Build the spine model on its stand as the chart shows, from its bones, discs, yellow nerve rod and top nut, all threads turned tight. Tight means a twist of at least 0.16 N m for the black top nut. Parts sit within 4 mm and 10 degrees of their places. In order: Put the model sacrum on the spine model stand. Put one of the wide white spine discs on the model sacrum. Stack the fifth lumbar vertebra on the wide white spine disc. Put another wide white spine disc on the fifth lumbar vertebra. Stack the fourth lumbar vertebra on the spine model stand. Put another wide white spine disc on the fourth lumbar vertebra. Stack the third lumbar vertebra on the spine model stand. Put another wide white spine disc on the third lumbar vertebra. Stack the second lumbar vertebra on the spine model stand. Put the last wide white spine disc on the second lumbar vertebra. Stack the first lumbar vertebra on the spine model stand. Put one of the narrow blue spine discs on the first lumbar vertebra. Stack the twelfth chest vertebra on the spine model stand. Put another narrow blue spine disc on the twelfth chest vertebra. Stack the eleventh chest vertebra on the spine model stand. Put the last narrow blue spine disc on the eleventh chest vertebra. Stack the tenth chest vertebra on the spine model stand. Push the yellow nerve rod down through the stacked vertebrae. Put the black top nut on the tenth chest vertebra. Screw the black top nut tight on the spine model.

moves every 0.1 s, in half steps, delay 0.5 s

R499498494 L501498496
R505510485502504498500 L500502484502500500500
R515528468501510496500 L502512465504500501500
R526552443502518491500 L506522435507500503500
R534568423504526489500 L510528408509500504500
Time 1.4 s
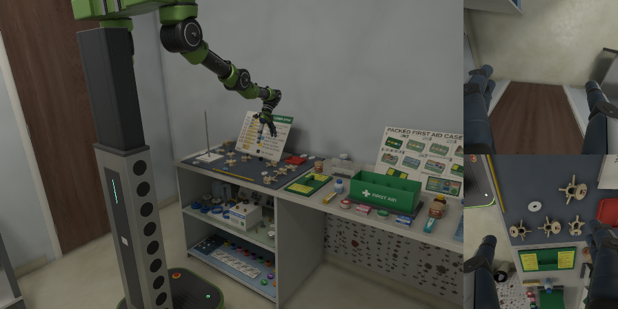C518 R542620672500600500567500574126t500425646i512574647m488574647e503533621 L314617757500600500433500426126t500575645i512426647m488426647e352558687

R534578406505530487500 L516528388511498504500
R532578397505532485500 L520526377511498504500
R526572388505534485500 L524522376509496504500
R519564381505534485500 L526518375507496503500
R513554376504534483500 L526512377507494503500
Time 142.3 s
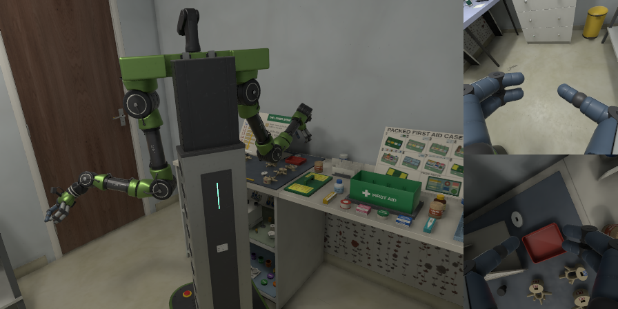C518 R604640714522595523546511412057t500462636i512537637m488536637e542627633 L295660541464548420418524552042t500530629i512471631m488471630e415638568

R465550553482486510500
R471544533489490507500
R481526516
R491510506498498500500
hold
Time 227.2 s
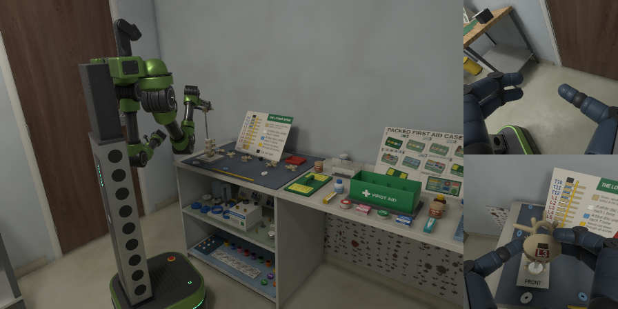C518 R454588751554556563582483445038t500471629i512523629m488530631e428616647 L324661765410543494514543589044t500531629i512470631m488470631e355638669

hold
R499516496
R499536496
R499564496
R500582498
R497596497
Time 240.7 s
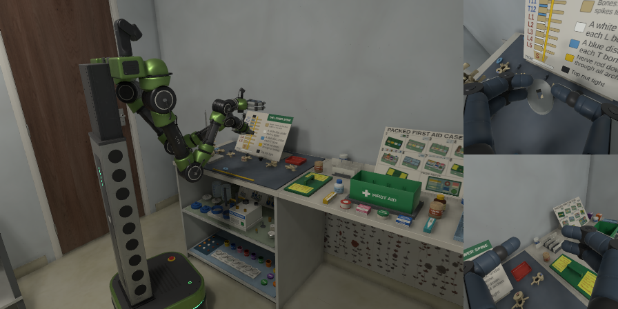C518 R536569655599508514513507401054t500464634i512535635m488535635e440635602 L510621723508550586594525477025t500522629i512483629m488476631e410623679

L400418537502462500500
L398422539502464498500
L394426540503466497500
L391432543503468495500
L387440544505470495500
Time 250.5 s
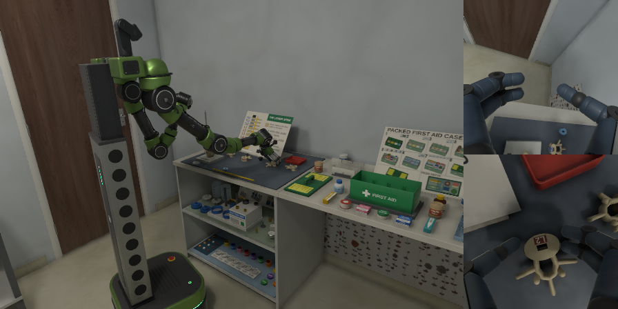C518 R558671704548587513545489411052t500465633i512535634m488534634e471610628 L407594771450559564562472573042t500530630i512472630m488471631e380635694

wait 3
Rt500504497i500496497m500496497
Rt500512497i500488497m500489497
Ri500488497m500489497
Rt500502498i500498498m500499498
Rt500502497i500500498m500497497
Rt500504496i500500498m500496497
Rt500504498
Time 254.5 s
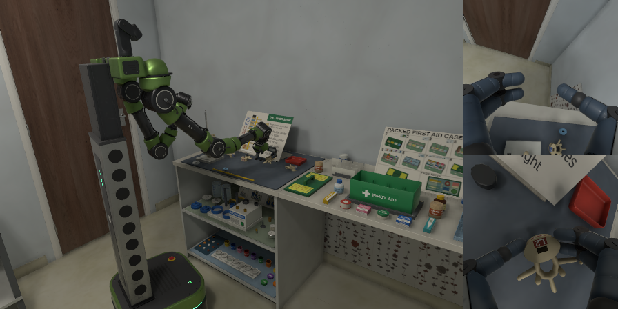C518 R548662701546580539589456484036t500473629i512524629m488528631e468614625 L407594771450559564562472573042t500530630i512472630m488471631e380635694

R475502497494454493500t500503499i500498499
R477502497492452492500i500499500
R477502497492452492500t500503499
R479502497492452492500
R479502497492454492500
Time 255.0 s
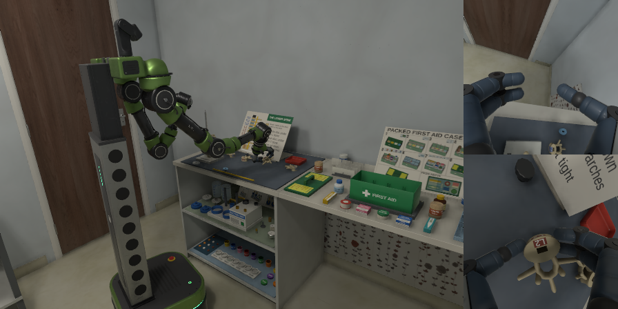C518 R542663701536579549585451517036t500473629i512524629m488528631e468614625 L407594771450559564562472573042t500530630i512472630m488471631e380635694

R481500496492454492500
R481500496492452492500
R481500496492452492500
R480500494490452492500
R482500494490454492500
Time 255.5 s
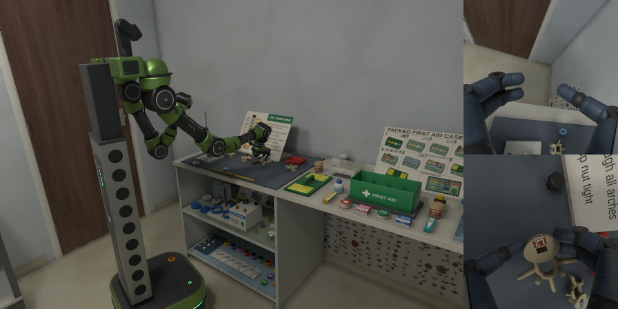C518 R537664701522580555571448547036t500472629i512523629m488528631e469613626 L407594771450559564562472573042t500530630i512472630m488471631e380635694

R482500494490454492500
R482500494490454492500
R480498492488454492500
R480496492488454492500
R477496491489454494500
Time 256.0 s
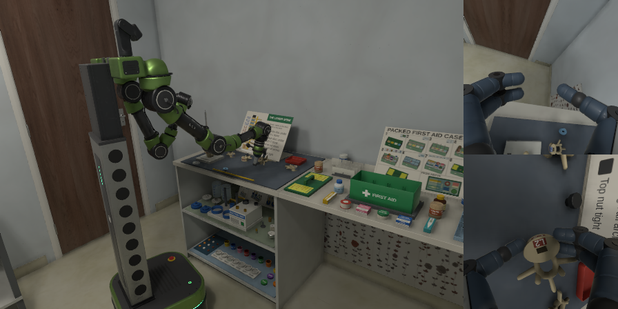C518 R533664700508583555547448571036t500472629i512523629m488528631e469611628 L407594771450559564562472573042t500530630i512472630m488471631e380635694

R477498491487454495500
R477498491487454495500
R477498491487452495500
R475496491487452495500
R475496489487454497500
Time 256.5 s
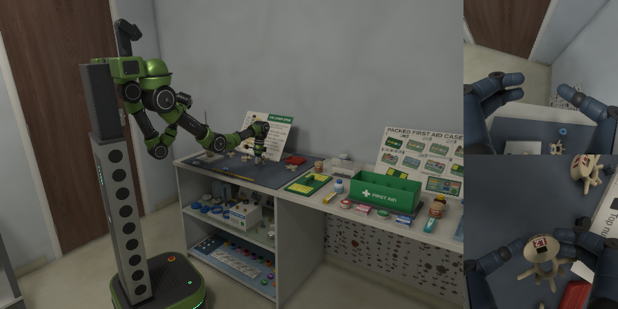C518 R529664699495587549518452586036t500472629i512523629m488528631e469609631 L407594771450559564562472573042t500530630i512472630m488471631e380635694

R475496489487454497500
R473496490485454497500
R473496490485454497500
R473496490485454499500
R474498492485454499500
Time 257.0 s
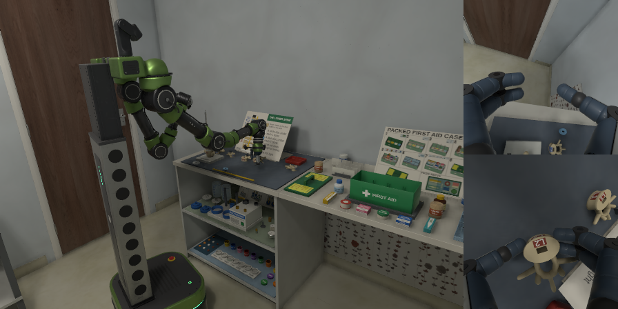C518 R525665697484591538489460591036t500472629i512523629m488528631e468608634 L407594771450559564562472573042t500530630i512472630m488471631e380635694

R474498492485454499500
R475496489485454499500
R475496489484454500500
R475496489484454502500
R475496489482454502500
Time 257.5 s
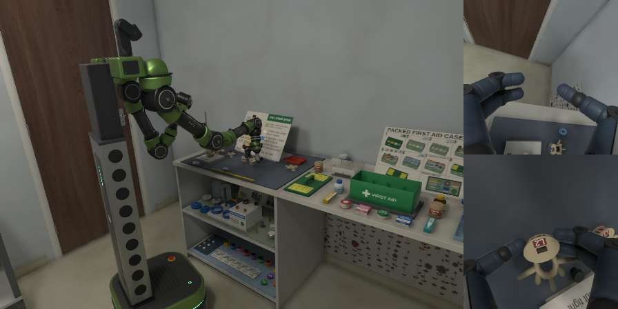C518 R520664695475594522458469586036t500472629i512523629m488528631e466608636 L407594771450559564562472573042t500530630i512472630m488471631e380635694

R477496489482454502500
R479496488482456500500
R479498490482456500500
R481498490482456502500
R481500490480456502500
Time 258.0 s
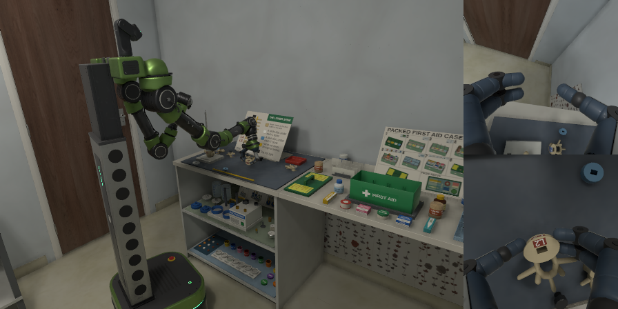C518 R514664693471596502432478570036t500472629i512523629m488528631e462609639 L407594771450559564562472573042t500530630i512472630m488471631e380635694

R483502489480456502500
R486506491478456501500
R486514491478456501500
R488522492480462500500
R490532494486470501500
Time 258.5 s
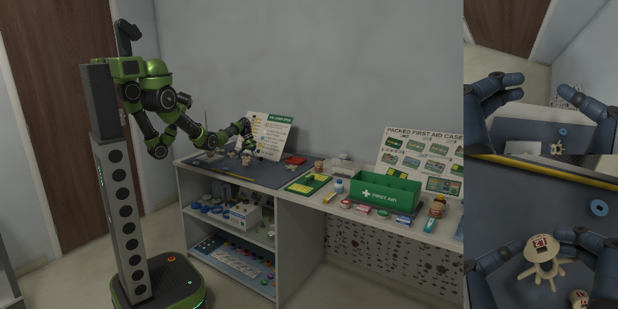C518 R510663691473594477411485544036t500472629i512523629m488528631e458610641 L407594771450559564562472573042t500530630i512472630m488471631e380635694

R494532493490480500500
R497528495
R497518497
hold
hold
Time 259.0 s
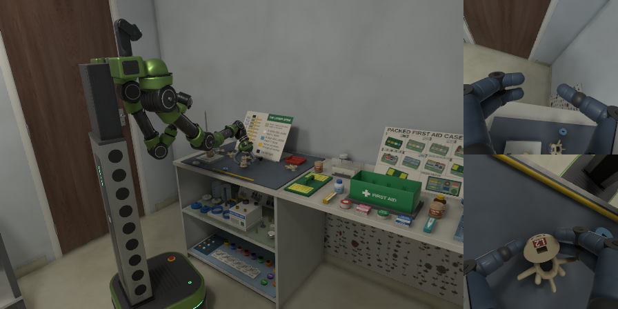C518 R507666689481589458403489519036t500472629i512523629m488528631e454610643 L407594771450559564562472573042t500530630i512472630m488471631e380635694

hold
hold
Rt500502499m500497499 L472498502500492500500
Rt500501500m500499500 L444498506500484500500
Rt500499500i500501500m500501500 L410500512500474500500
